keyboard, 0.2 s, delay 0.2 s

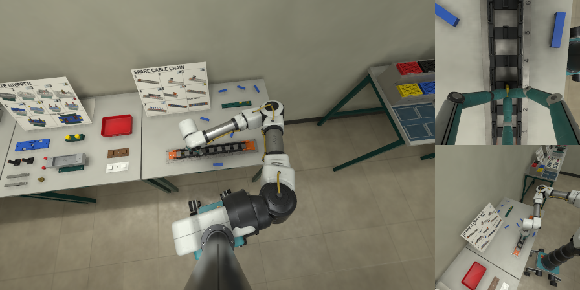R -119 1053 369, 4 100 0, -39 2 -92, 0, tips 0 -7 199, 5 4 200, -5 3 199. Base. Camera 1096, 0 93 36, 100 0 0

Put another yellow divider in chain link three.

> f4 w1
